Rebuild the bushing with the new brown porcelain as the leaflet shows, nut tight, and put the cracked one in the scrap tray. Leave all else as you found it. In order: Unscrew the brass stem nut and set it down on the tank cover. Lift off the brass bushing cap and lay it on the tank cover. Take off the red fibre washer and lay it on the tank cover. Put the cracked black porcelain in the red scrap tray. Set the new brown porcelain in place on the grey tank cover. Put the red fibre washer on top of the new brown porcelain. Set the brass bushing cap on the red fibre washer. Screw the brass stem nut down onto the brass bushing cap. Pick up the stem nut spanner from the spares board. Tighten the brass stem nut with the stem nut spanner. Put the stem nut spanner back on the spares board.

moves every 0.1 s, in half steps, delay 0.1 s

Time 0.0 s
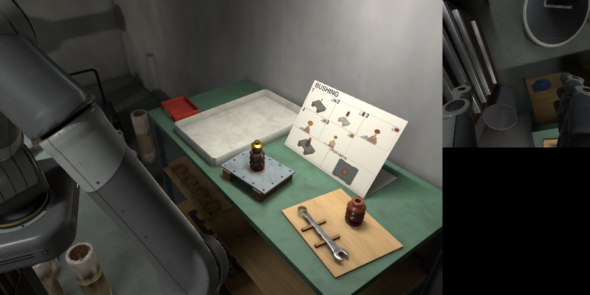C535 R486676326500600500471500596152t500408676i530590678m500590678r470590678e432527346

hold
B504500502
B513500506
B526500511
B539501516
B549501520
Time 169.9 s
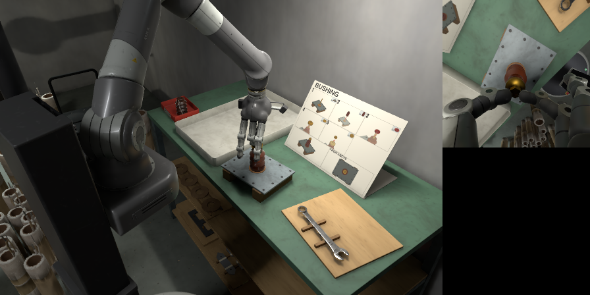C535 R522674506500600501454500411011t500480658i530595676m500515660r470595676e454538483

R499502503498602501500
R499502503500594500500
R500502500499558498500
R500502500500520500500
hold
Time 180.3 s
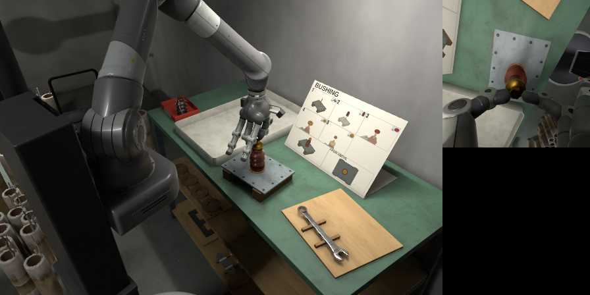C535 R522675506500600500446500416018t500478658i530619662m500519660r470623659e451541486

R502500499500392500500
R502498499500394500500r500503497
R503498501500394500500
R500500500500394500500
R500500500500394500500r500504497
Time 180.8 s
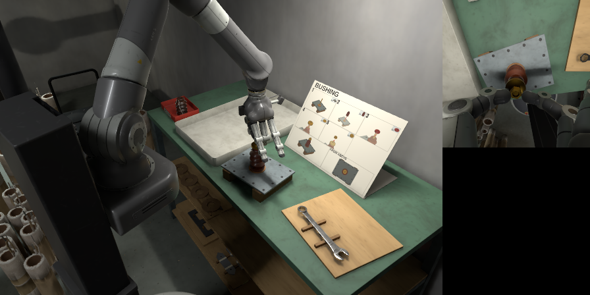C535 R523675507501600500546500411018t500479658i530624657m500519660r470622659e461534477

R502500499501392502500
R503498501501392502500r500502498
R501500502500394500500
R500500500500394500500
R500500500500394500500
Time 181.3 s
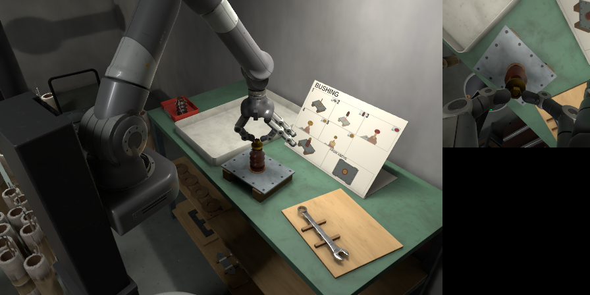C535 R523675507500600500600500495018t500479658i530624657m500519660r470625657e471531468

R502500499500394500500
R500500500500394500500
R498500501500394500500
R498500501500394500500
R498500501498394501500
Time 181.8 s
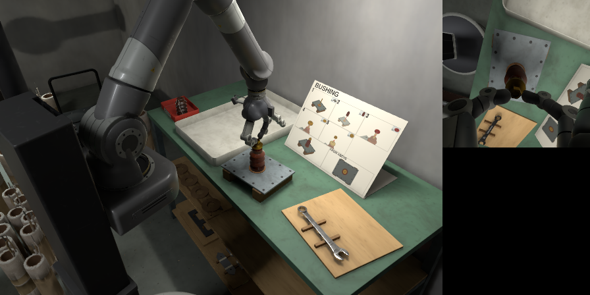C535 R523675507501600500563499578018t500479658i530625657m500519660r470625657e479530460

R500500500498394501500
R500500500501394502500
R500500500501392502500
R500500500500392500500
R498500501500394500500
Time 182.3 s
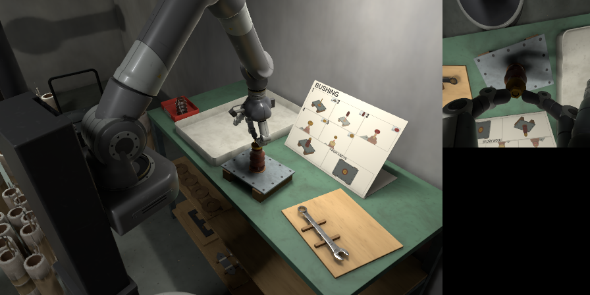C535 R522675507500600500464500593018t500479658i530625657m500519660r470625657e488531453

R497500499500394500500
R499500498500394500500
R499502498500394500500
R499502498500394500500
R500500500500418500500
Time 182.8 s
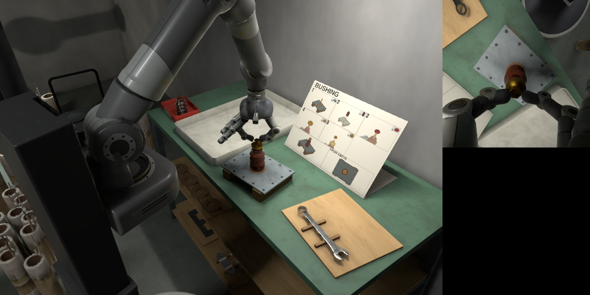C535 R522675507500600500401500516018t500479658i530625657m500519660r470625657e495533446

R500500500500462500500
hold
hold
hold
Rt500505500m500495500
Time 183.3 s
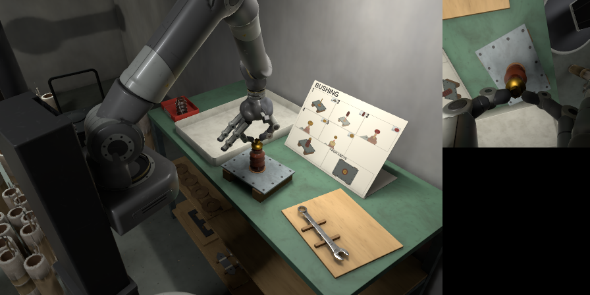C535 R522675507500600500402500478018t500479658i530625657m500519660r470625657e498534443

R500500500500500500500
Rt500500499m500495500
Rt500500499m500499499
Rt500502498i500499501m500496498r500498502
Rt500503498i500496504m500496497r500493506
R500500500500524500500t500504499i500494505m500496498r500493506
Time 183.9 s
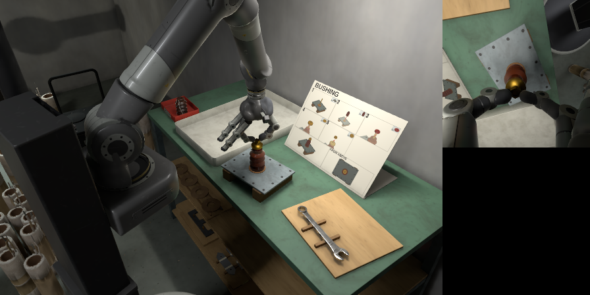C535 R522675507500600500402500478012t500480658i530624657m500516660r470625657e498534443

R500500500500570500500i500494505r500493505
R498500501500600500500i500494504r500494505
R498500501500606500500t500504498i500493505m500495498r500493505
R500500500500608500500i500492506r500492505
R500500500500608500500t500505497i500492505m500494497r500495503
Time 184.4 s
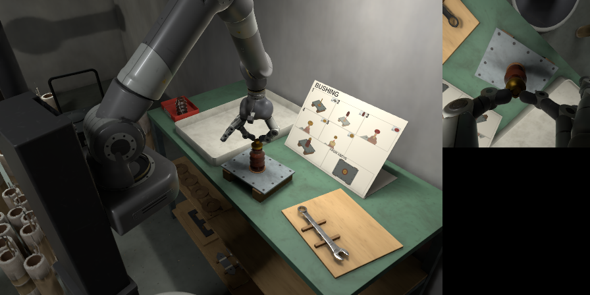C535 R522675507500600500410500543012t500480658i530615665m500515659r470614666e493532448

R500500500500608500500i500492505m500493497r500493505
R500500500500608500500t500506497i500492505r500492505
R500500500500608500500i500492505
R500500500500608500500i500493504r500497502
R498500501500608500500r500497501
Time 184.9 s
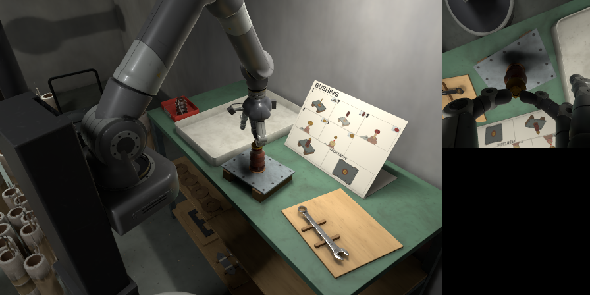C535 R523675507500600500482500598012t500481658i530604672m500515660r470604673e486531455

R498500501500608500500
R500502500500608500500i500498501r500498501
R500502500499608498500i500498501r500496501
R500500500499606498500
R500502500500606500500
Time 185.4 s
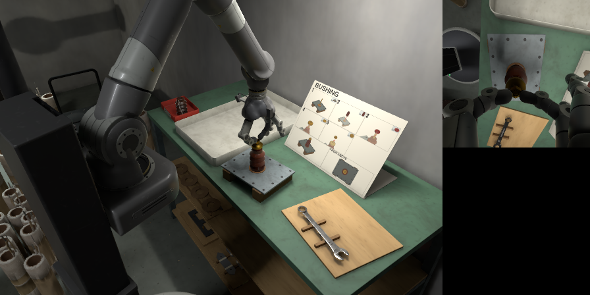C535 R523675507500600500583500556012t500481658i530598675m500516660r470599675e478530462

R500502500500608500500i500499500r500498501
R500502500500608500500
R500502500500606500500i500498500
R500500500500608500500
R500500500499608498500
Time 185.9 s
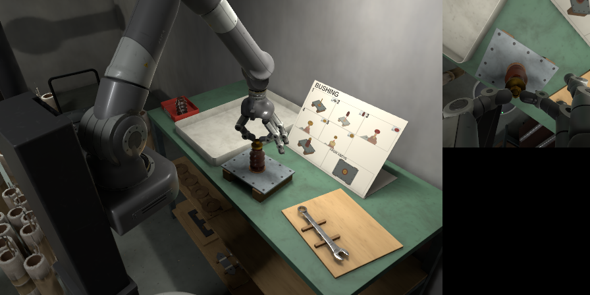C535 R523675506500600500590501457012t500481658i530596676m500516660r470594676e469532470

R500502500499606498500
R500502500500606500500
R500502500500608500500
R500502500498608501500
R500502500500606500500
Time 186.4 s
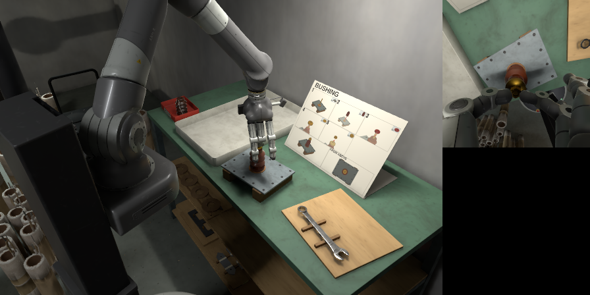C535 R522675506500600500507500400011t500481658i530595676m500516660r470594676e459535478

R500502500500606500500
R500502500500608500500
R500502500498608501500
R500502500498606501500
R500500500500582500500
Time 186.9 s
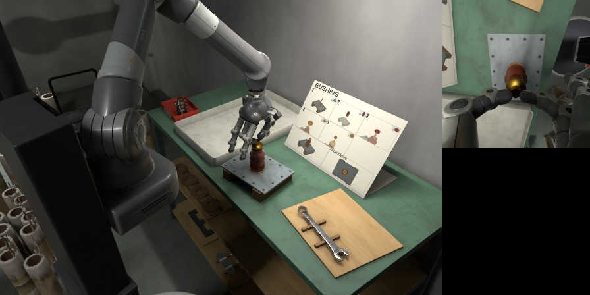C535 R522675507500600500417500444011t500481658i530595676m500516660r470594676e449543488

R498500501500538500500
hold
hold
hold
hold
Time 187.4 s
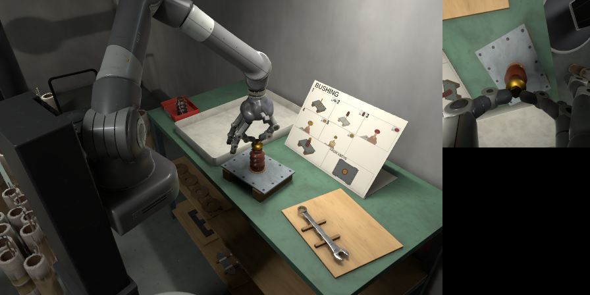C535 R522675507500600500402500479011t500481658i530595676m500516660r470594676e445547492

Rt500502499m500496498
Rt500500501m500499500
Rt500498500m500502500
Rt500497500m500503500
Rm500504500
Ri500502499r500502499
Ri500514493r500515492
R501500497i500517491r500517491
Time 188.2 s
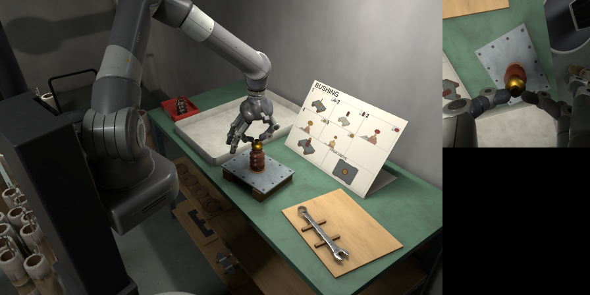C535 R522675507500600500402500478017t500478658i530595676m500519660r470594676e444547492

R501500497500476500500i500520488r500516490
R502500499500430500500i500516488r500515489
R502500499500400500500i500512491r500513491
R501500497500394500500i500507494r500510492
R501500497502392499500r500505496
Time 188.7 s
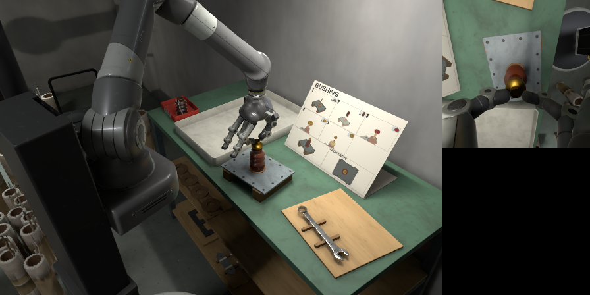C535 R522676506500600500422500437018t500478658i530621660m500519660r470619661e449543488

R502498499502392499500
R500498500500394500500i500504496
R500500500500394500500i500505496
R501500502500394500500
R502500499500394500500
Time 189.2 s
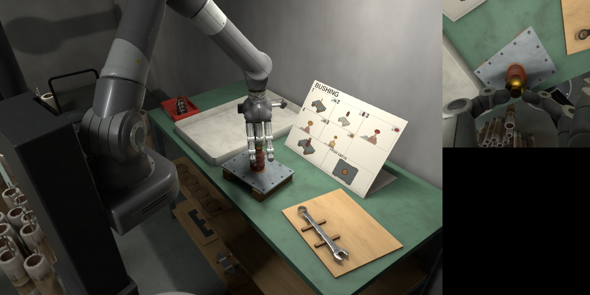C535 R522676506500600500516500401018t500478658i530622660m500519660r470624657e460535478

R500498500500392500500i500501499
R500500500500392500500
R501500502500394500500
R501500502500394500500
R501498502501394502500
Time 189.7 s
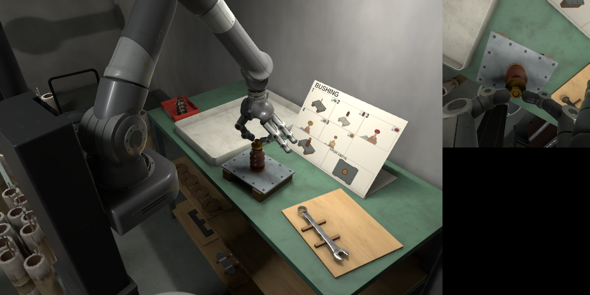C535 R523676507501600500594499465018t500478658i530625657m500519660r470624657e469532470

R500498500499394503500
R500500500500394500500
R501500502500394500500
R500500500500394500500
R500500500500394500500
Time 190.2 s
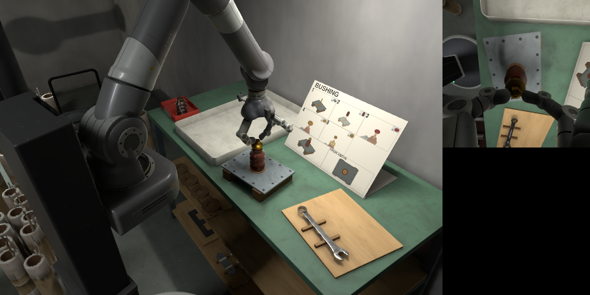C535 R523675507500600500578500563018t500478658i530625657m500519660r470624657e478531462

R498500501500392500500
R497500499500392500500
R497500499500394500500
R499500498498394501500
R499500498498394501500
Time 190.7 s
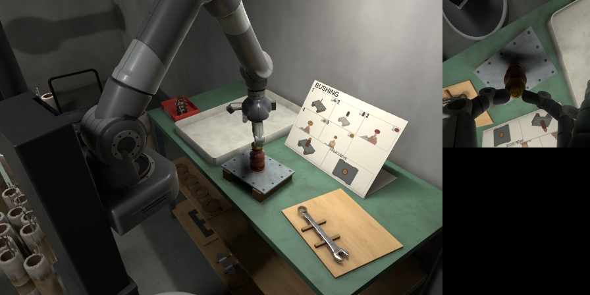C535 R522675507501600500484500599018t500478658i530625657m500519660r470624657e486531454

R500500500500394500500
R500500500500394500500
R499500498501394502500
R499500498501394502500
R499500498500392500500
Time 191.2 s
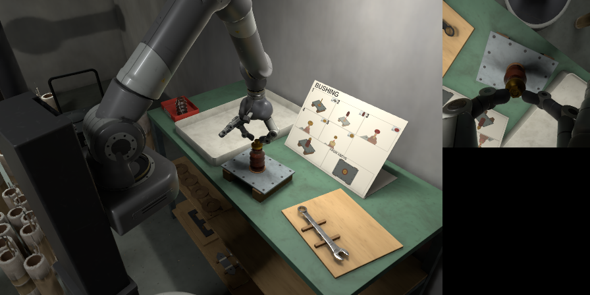C535 R522675507500600500407500536018t500478658i530625657m500519660r470624657e494533447

R500500500500418500500
R500502500500464500500
R500502500500492500500
hold
hold
